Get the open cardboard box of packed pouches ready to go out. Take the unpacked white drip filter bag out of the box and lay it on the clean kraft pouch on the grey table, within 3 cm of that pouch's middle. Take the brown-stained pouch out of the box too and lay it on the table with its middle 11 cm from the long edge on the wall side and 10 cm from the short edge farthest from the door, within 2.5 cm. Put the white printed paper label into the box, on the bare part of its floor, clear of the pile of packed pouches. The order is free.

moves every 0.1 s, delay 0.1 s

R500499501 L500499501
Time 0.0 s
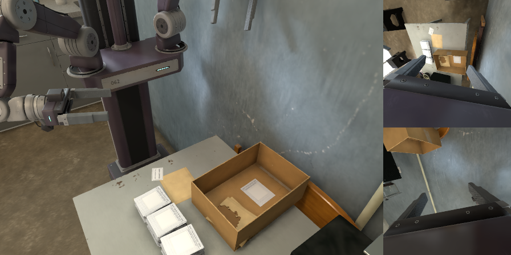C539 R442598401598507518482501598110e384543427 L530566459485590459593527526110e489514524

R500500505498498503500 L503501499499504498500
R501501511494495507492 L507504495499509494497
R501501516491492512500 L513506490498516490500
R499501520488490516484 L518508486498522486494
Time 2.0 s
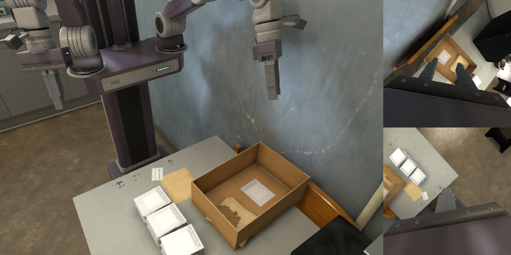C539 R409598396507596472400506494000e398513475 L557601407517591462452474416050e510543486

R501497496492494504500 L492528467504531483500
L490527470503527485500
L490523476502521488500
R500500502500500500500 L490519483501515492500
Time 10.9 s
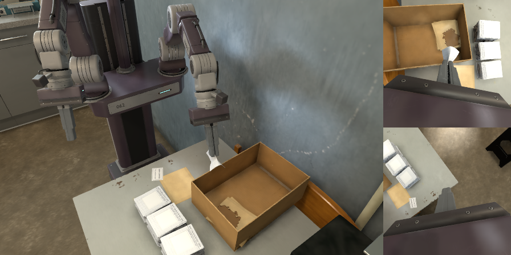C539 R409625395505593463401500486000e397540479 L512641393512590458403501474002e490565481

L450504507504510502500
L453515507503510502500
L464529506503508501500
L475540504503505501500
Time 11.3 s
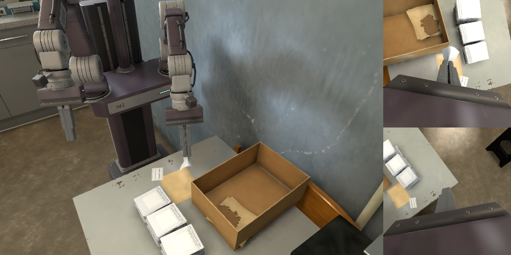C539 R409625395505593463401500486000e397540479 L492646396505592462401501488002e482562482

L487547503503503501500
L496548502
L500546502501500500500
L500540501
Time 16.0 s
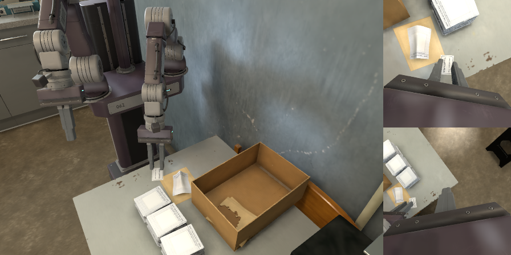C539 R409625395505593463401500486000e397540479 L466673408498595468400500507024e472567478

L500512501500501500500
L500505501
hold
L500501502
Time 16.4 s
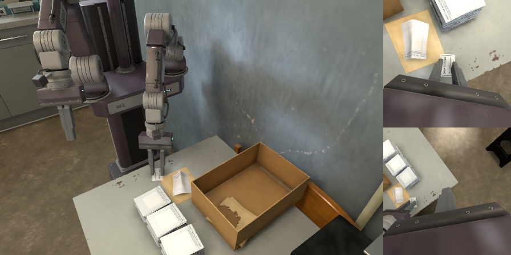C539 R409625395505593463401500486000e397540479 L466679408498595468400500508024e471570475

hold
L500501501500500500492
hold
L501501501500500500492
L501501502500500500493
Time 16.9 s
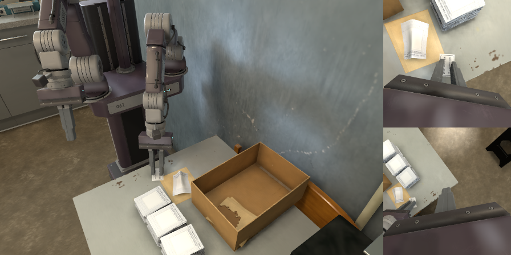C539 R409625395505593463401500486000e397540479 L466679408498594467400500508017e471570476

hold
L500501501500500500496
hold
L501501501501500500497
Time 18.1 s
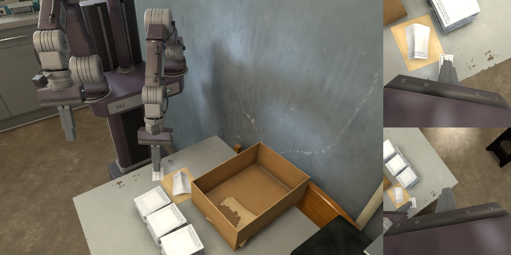C539 R409625395505593463401500486000e397540479 L466672408498595468400500508000e472567478

L500478501
L500489500
hold
hold
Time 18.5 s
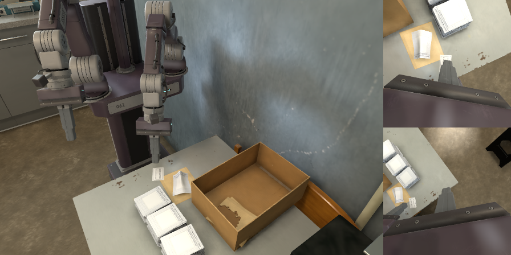C539 R409625395505593463401500486000e397540479 L466663408498595468400500508000e472562482

hold
L501507502499500500527
L501514502
L501521501500499500500
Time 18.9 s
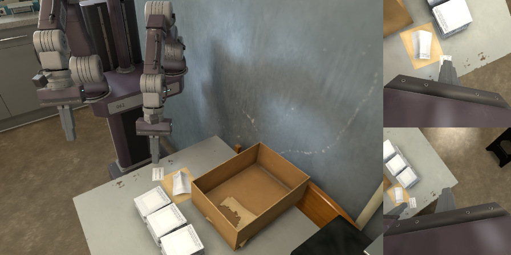C539 R409625395505593463401500486000e397540479 L466665408498595468400500508000e472563482

L501525501
L501525502
L501521502
L501515502
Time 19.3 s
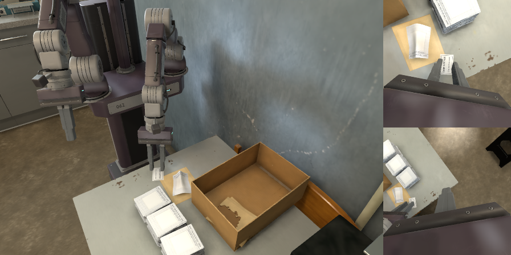C539 R409625395505593463401500486000e397540479 L467675408498595468400500507027e472568477

L501510501
L501504501
hold
L500502501
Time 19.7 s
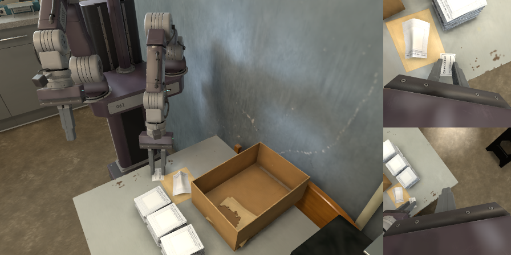C539 R409625395505593463401500486000e397540479 L467679408498595467400500507027e472570476

hold
L500502501500500500492
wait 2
L501502501500500500492
hold
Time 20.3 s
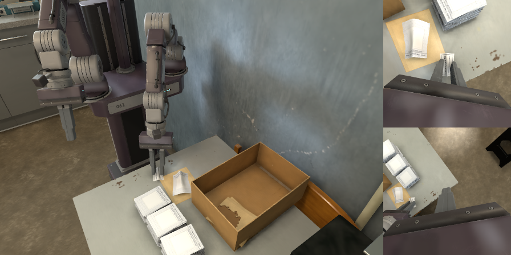C539 R409625395505593463401500486000e397540479 L467679408498594467400500507019e472570476

L501502502501500500495
hold
L500502501500500500497
hold
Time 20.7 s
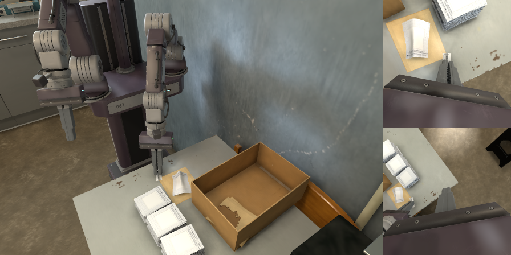C539 R409625395505593463401500486000e397540479 L467679408498595468400500507004e472570476

hold
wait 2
L501495501
L501488501
L500477501
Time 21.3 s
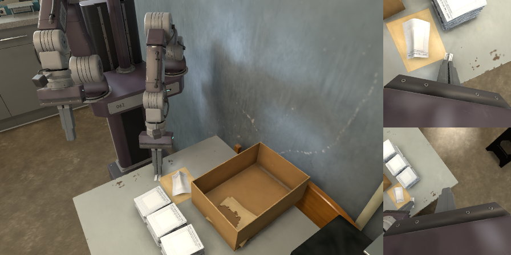C539 R409625395505593463401500486000e397540479 L467678408498595467400501507001e472569476

L500470501
L500469501
L500472501
L500483501
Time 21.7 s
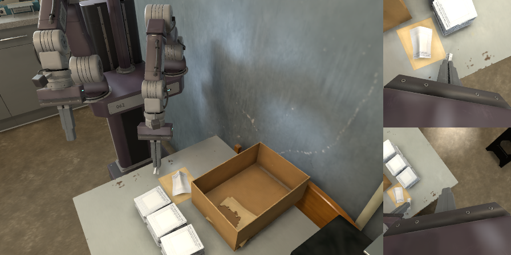C539 R409625395505593463401500486000e397540479 L467668408498594467400500507001e472564481

hold
hold
hold
L507488499500499500500
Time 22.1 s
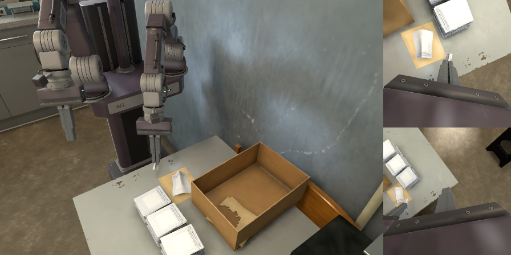C539 R409625395505593463401500486000e397540479 L467664408498595467400500507001e472562482

L515476498500497500500
L523466496500495500500
L530462495499493500500
L539465493499491500500
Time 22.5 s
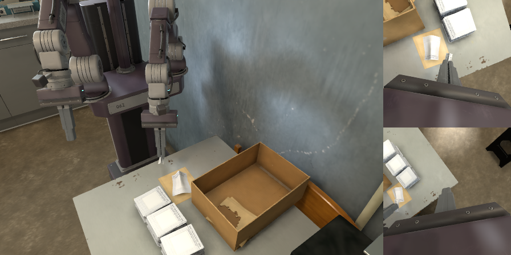C539 R409625395505593463401500486000e397540479 L474653407500594467400500502001e474559485

L546472492499490500500
L551481490498489499500
L553489490498488499500
L554495490498488499500
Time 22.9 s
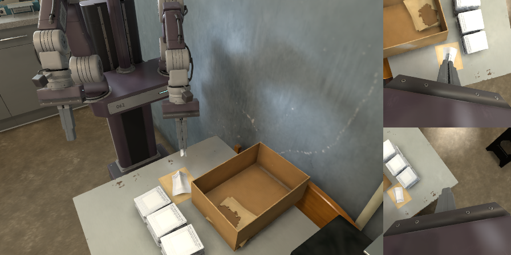C539 R409625395505593463401500486000e397540479 L493642403504594466401500487001e481558487

L555498490497489499500
L555500490497489499500
L555500490497489499500
L555499490497490498500
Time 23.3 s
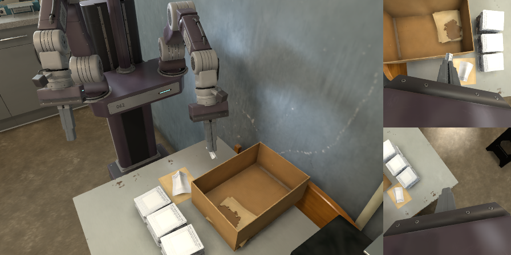C539 R409625395505593463401500486000e397540479 L517642398510593464404499471001e490563483

L555499490497491498500
L554502490497491498500
L553507489497491498500
L546520490498493498500
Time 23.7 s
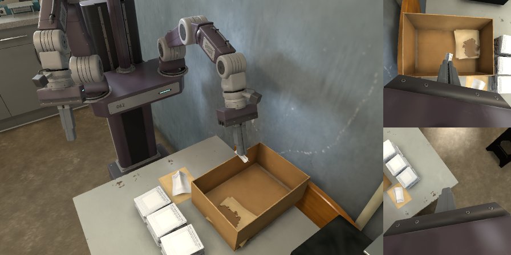C539 R409625395505593463401500486000e397540479 L540643394517591463409500459001e501574478

L536534492498495499500
L523545493498496499500
L511550494498498498500
L504550496
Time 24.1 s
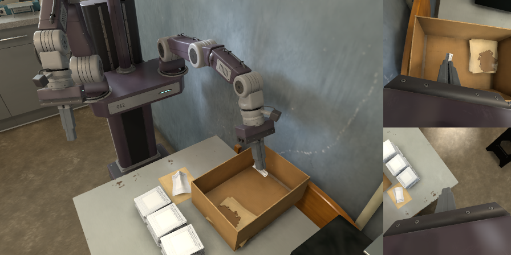C539 R410625395505593463401500486000e397540479 L553658391520591463412500452001e509593473

L500546497
L499536498499500500500
L500524499
L500511501
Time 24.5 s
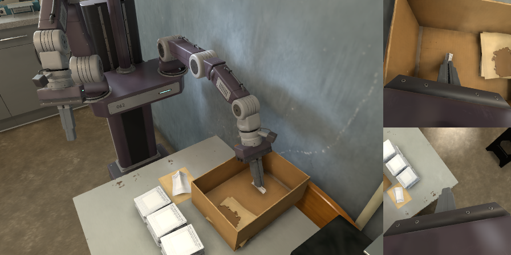C539 R409625395505593463401500486000e397540479 L554675390521590462412500452001e510602471

L499503501
hold
hold
hold
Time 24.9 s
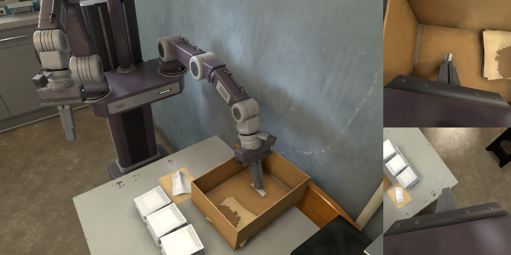C539 R409625395505593463401500486000e397540479 L554677390521590461412500452001e510604471

hold
hold
hold
L499499501
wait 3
R514502497499496500500 L500499502500500500528
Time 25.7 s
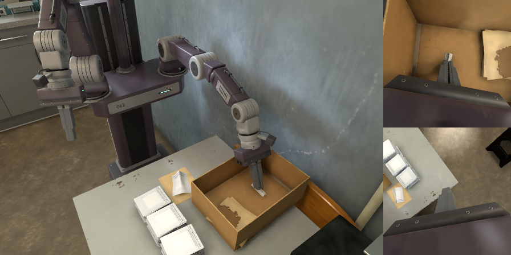C539 R409625395505593463401500486000e397540479 L554677389521590461412500452001e510604471

R529505493497492500500 L500497501
R542508488495489499500 L499489500
R549508486493487498500 L496479499499500501500
R552508485491486496500 L489470495496498504500
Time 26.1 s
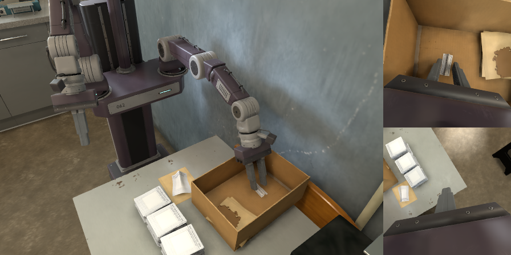C539 R423628391510591460403499474000e399540476 L554674389521590461412500452029e510603471

R553508485489487495500 L481467489493495509500
R553508485487488494500 L474477483491493512500
R553508485486489493500 L470490480490493513500
R548507486487490493500 L471497481491494511500
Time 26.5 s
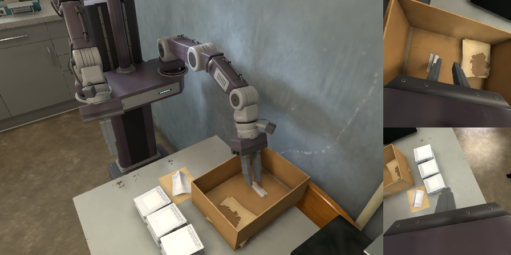C539 R445632384523583449410499457000e404542469 L545664383513587453417483447029e508596472

R542505488488492493500 L475498483493495509500
R541504490489492493500 L477499485493496508500
R546505490488492492500 L478499486494497507500
R553507489487492492500 L481499488496498505500
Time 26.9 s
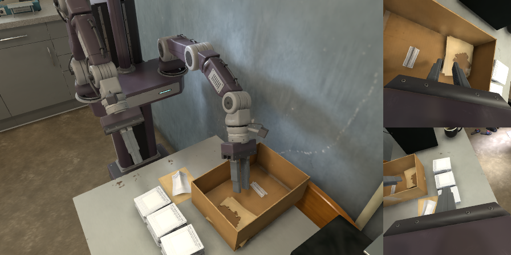C539 R462635378537571440415500447000e410545462 L535664376505583445424467443029e505594471

R555508489488492492500 L489500493498499503500
R555509491489492492500
R554510494491492493500
R550511496494492494500
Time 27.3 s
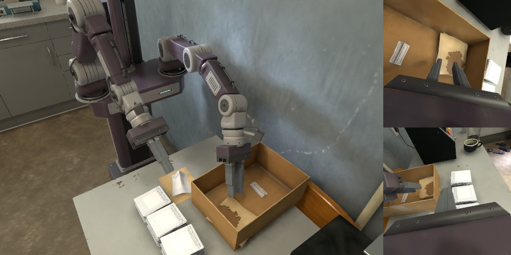C539 R485639373551556435422499438000e422552452 L531664373503582443427463443029e504596470

R542510498496494496500
R531508500498495498500
R517504501499497499500
hold
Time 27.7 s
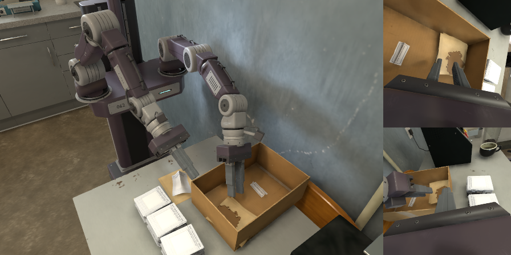C539 R501644372558551437427499432000e431561447 L531664373503582443427463443029e504595470

hold
hold
L499499501
hold
R499502500499500499500 L498505500
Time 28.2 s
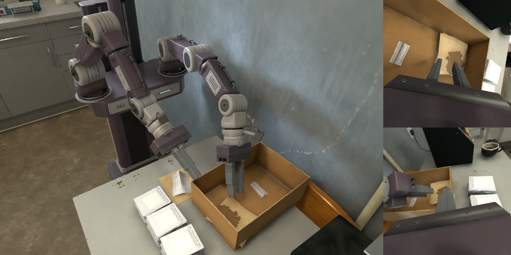C539 R502644372559551437427500432000e432562447 L531664373503582443427463443029e504596470

R499507500498500498500 L497513497
R499511500497500497500 L497518497
R500512501497500497500 L498519499
R500511501497500497500 L499515501
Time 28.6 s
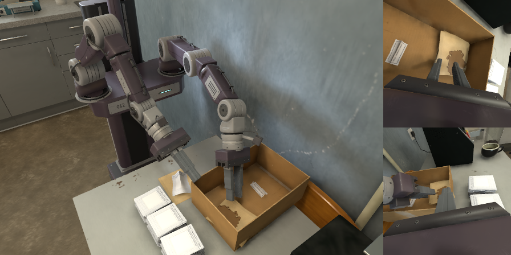C539 R502647372560548436427500432000e433564445 L530669372503582443427463443029e504600469

R499509502498500498500 L499510501
R499506501498500499500 L500505501
R499503501
R500502501 L499500501
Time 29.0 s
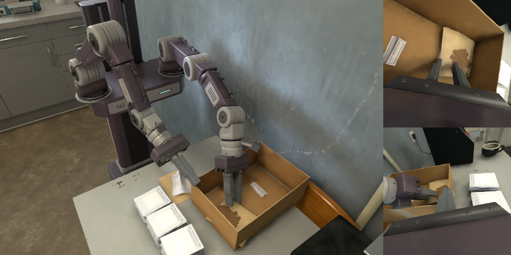C539 R502651372561544434427500432000e436567443 L530674371503582443426463443029e504604468

L497500500
L496499498
L496497498499500500500
L496494498
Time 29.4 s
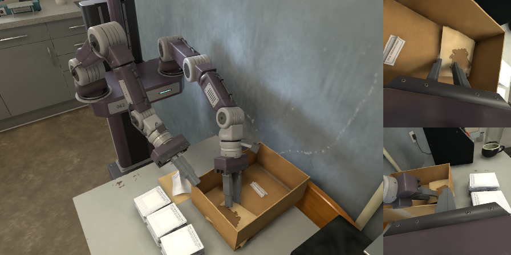C539 R502651372561543434427499432000e436568443 L529674371503582443427463443030e503605468

L496492498499499499500
L497490498
L497489499
L497488499498500502500
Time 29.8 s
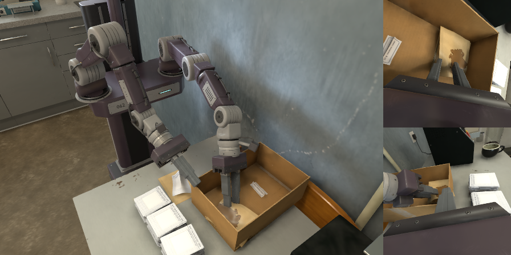C539 R502651372561543434427499432000e436568443 L528671370504581442427463443029e502603468

L498486499495500506500
L499486501493500509500
L499486501492500510500
L498487500493500509500
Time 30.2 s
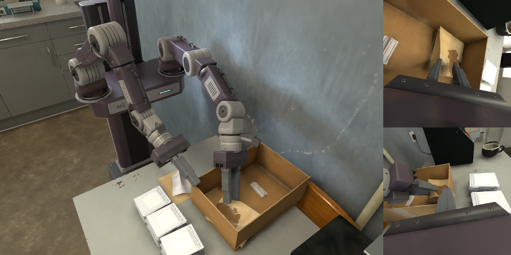C539 R502651372561543434427499432000e436568443 L527666369498578437430454445029e504598469

L497488498494501508500
L496490497495501507500
L496492496496500505500
L496495497497500503500
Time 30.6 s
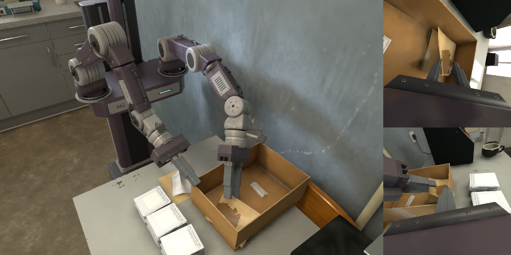C539 R502651372561543434427499432000e436568443 L526661368489571430436441451029e507596471

hold
hold
L500500501500500500494
L499502499
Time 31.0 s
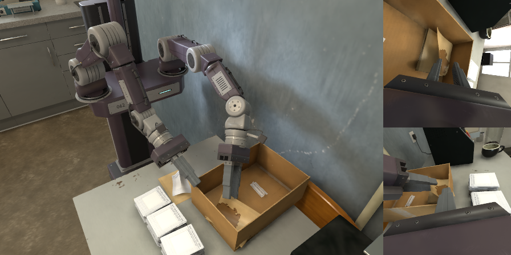C539 R502651372561543434427499432000e436568443 L526660367487569428437438452029e507596471

L498504497
L498503497
hold
hold
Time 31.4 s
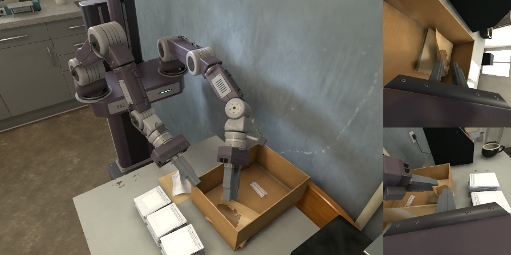C539 R502651372561543434427499432000e436568443 L525662366487569429437439452023e507599470

hold
L500499501
hold
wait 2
L501500502500500500492
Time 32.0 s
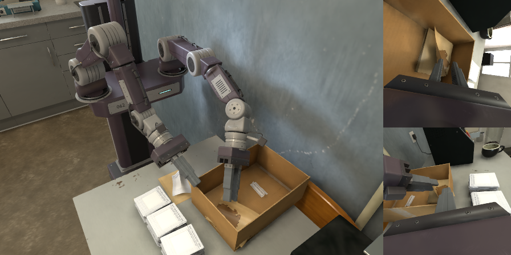C539 R502651372561543434427499432000e436568443 L525662366487569429437439452023e507600470

L502502503
hold
L500500502500500500493
hold
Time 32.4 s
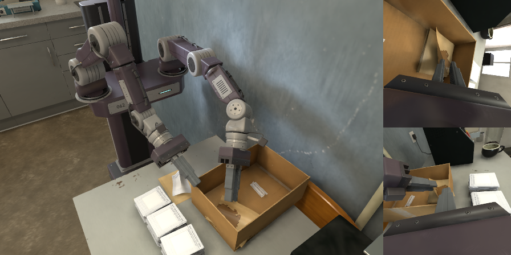C539 R502651372561543434427499432000e436568443 L526663366487569429437439452007e507600470

L499499501500500500497
hold
L499499501500500500497
hold
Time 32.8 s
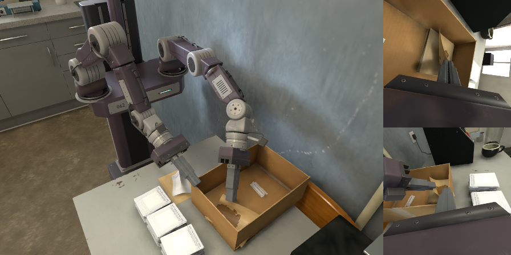C539 R502651372561543434427499432000e436568443 L526663366487569429437439452001e507600470

L499498501
L497491498501499498500
L494484495502499496500
L491478493502499493500
L490475492502498492500
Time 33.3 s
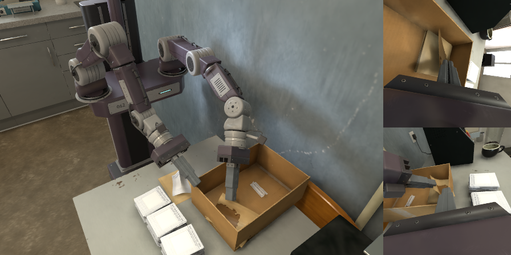C539 R502651372561543434427499432000e436568443 L525659365490570430436441451001e506599470

L490473492501497491500
L490473494501497490500
L490471496501497491500
R499500501 L491470499501498492500
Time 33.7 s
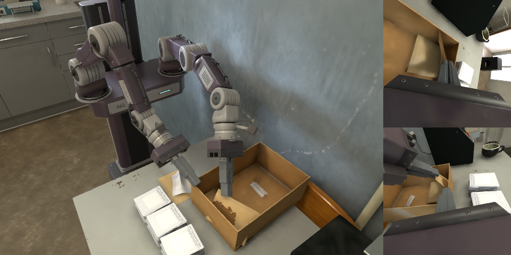C539 R502651372561543434427499432000e436568443 L521649361501572431431451447001e499593468

L493471502501498494500
L494471504501499495500
L493470505
L493470507500500498500
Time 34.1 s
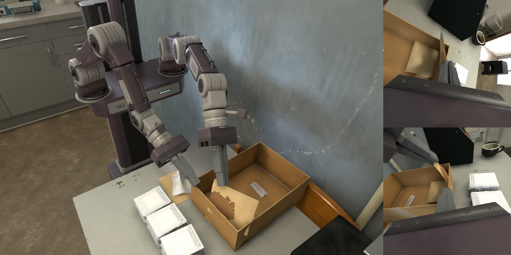C539 R502651372561543434427499432000e436568443 L518636361510573432428458445001e494587469

L493471510
L493472512
L492475514
L492480514
